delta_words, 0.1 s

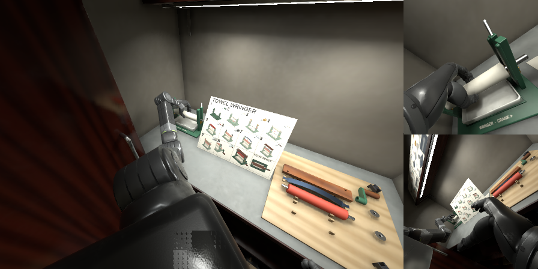R 197 407 -12, -68 -6 73, 73 -3 68, 96, tips 15 -12 123, 21 106 124, 4 106 125, -13 107 122, -28 104 102. L -102 490 764, 15 96 22, -52 27 -81, 33, tips 15 -23 124, 23 -71 126, 6 -71 125, -10 -43 56, -22 -42 51. Base. Head 63 41. Camera 588, 0 66 75, 100 0 0

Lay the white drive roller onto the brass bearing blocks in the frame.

R tipaway 0 L left 1 up 1 close 2t500501500i500499500m501499500r500500500l500500500 B500500500
